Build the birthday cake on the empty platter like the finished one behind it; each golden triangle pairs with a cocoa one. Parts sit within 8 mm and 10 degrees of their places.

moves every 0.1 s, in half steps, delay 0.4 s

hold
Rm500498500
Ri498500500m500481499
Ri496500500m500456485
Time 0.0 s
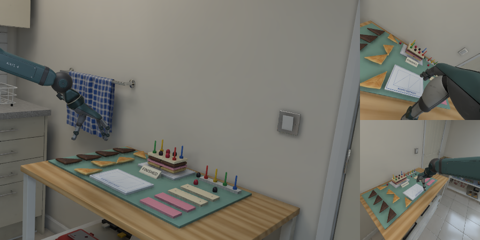C511 R423594598500600500591500542096t515488623i521606624m504606625e319523547

Ri495500500m501445462
Rm502459456
Ri498500500
hold
Rm501498493
Rm500500495
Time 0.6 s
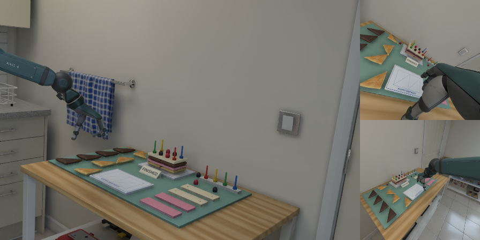C511 R423594598500600500591500542076t515488623i517605624m505553600e319523547

R500498500
R500490500e500490500
R500480500e500478500
R500470500e500468500
R500462500e500462500
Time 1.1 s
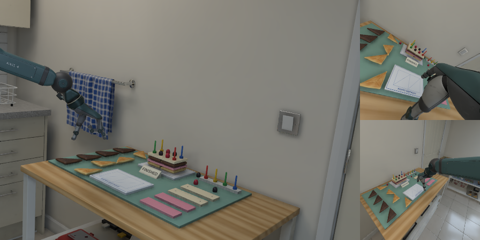C511 R423594598500600500591500542072t515488623i516605624m506543575e319523547

R500454500e500458500
R500446500e497456499
R500450500e499458498
R500456500e500460500
R500460500e500460500
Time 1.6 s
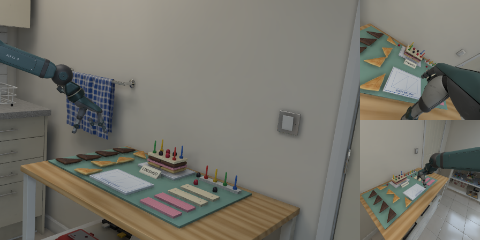C511 R423585598500600500591500542072t515488623i516605624m506544575e319514547

R500462500e500460500
R499462498e500460500
R500462500e500460500
R500462500e500460500
R500460500e500460500
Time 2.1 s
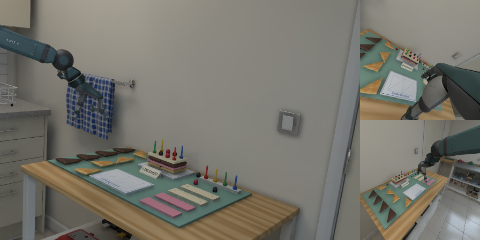C511 R423572598500600500591500542072t515488623i516605624m506544575e319503547

R500460500e500460500
R500458500e500460500
R500462500e500460500
R500460500e500460500
R500460500e500460500
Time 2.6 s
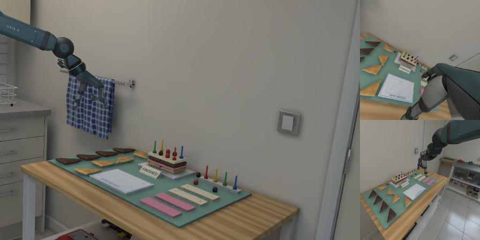C511 R423563598500600500591500542072t515488623i516605624m506544575e319494547

R500462500e500460500
R500460500e500460500
R500462500e500460500
R500460500e500460500
R500460500e500460500
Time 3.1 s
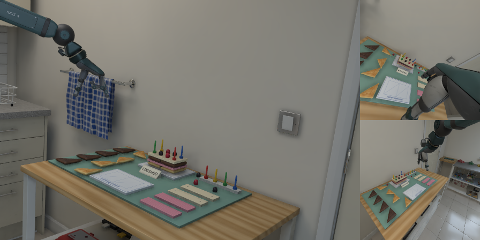C511 R423551598500600500591500542072t515488623i516605624m506544575e319481547

R500460500e500460500
R499464498e500460500
R500470500e503460501
R500478500e503468501
R502488499e501484502
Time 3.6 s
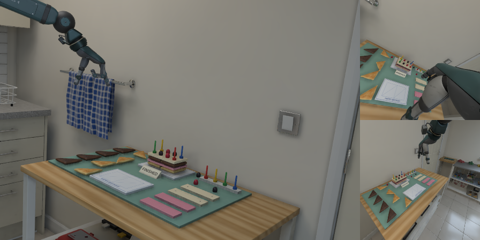C511 R423540598500600500591500542072t515488623i516605624m506544575e319470547

R502496499
hold
hold
R500502500t500501500i500499500
R497516499t500512501i499489501
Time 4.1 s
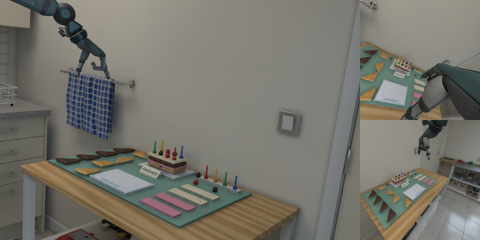C511 R423535598500600500591500542072t515488623i516605624m506544575e319464547

R496534498t500512501i500488501
R495556496t500507501i500494501
R494574494t500513501i500487501m500500498
R493588493500502500500t500504501i500495501m500500499
R493596493t500514500i500486500m500500498
R493600493t500500499i500501499m500500501
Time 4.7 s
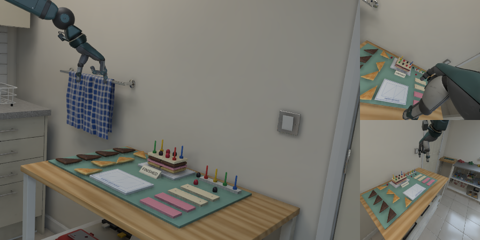C511 R422540598500600500591500542056t515498624i515594625m506544575e319464547

R493600493502502499500t500505500i500495500m501500500
R492598491t500495500i500506500m500500501
R492598491i500504500
R493592493t500496499
R494582494
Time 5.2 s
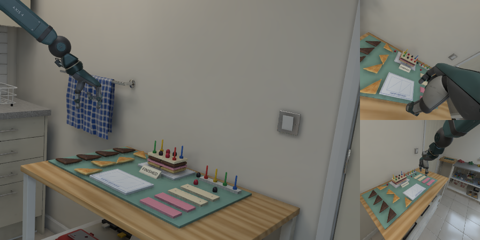C511 R420568596500600500591500540041t515508625i515585626m506544574e328466551

R494564494500502500500
R495544496
R496522498
hold
hold
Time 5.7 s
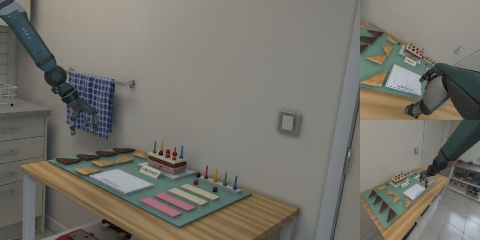C511 R418592594500600500592500540047t515505624i515589626m506544574e342471557

hold
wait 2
B500500496
B500500488
B500500478
R502500499 B500500469
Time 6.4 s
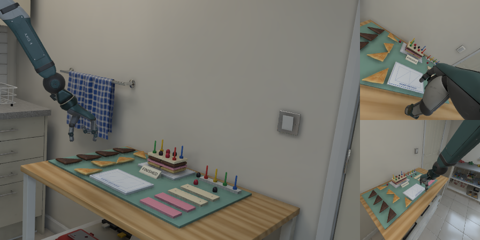C511 R418594594500600500592500539047t515504624i515589626m506544574e343472557

B500500462
B500500454
B500500447
R502500499 B500500441
R501500497 B500500435
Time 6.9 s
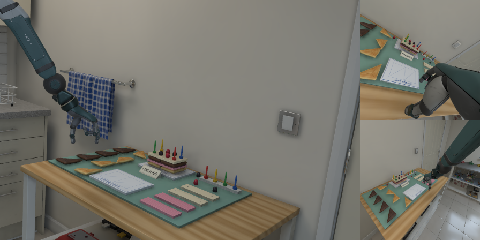C511 R423594582500600500595499531047t515504624i515589626m506544574e345472553

B500500430
B500500426
B500500422
B500500420
B500500418
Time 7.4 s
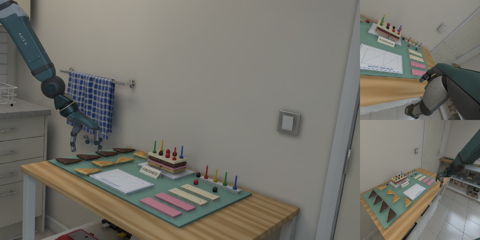C511 R429594555500600500599500511047t515504624i515589626m506544574e347472544

B500500418
B500500419
B500500420
B500500422
B500500425
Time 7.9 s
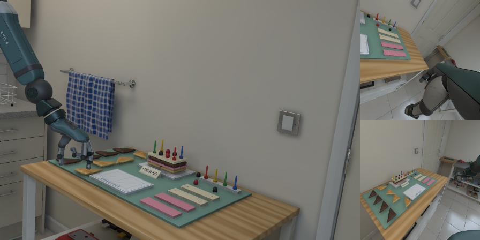C511 R428594511500600500598500478047t515504624i515589626m506544574e347472525

B500500429
B500500434
B500500441
B500500447
B500500454
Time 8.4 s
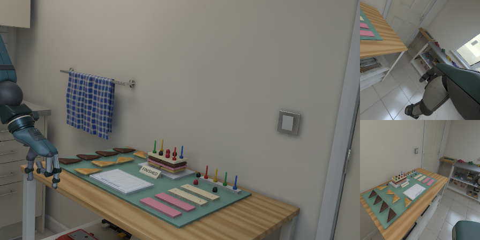C511 R415594474500600500587500451047t515504624i515589626m506544574e341472511

R500500500 B500500462
B500500470
B500500478
R501498502 B500500486
B502500495
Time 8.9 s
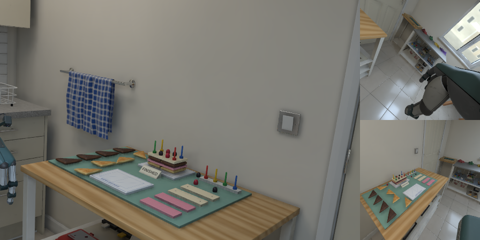C511 R401594452500600500576500435047t515504624i515589626m506544574e336472503

B511500500
B526500501
R504504495500500500500 B537500501
B538500501
B528500501
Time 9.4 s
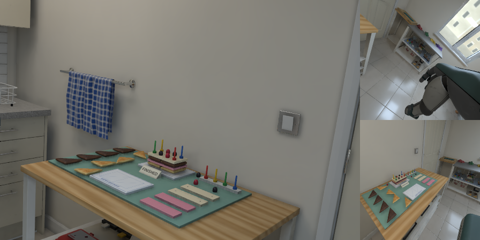C511 R398594447501600500573499432047t515504624i515589626m506544574e336472500

B512500501
B502500504
B501500510
B504500518
B506500525
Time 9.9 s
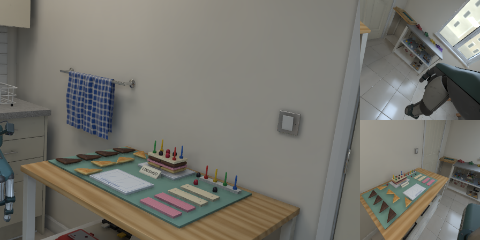C511 R411595436500600500573500432047t515504624i515589626m506544574e347472490

R501500502 B507500531
B508500537
B510500543
B512501550
B513501555
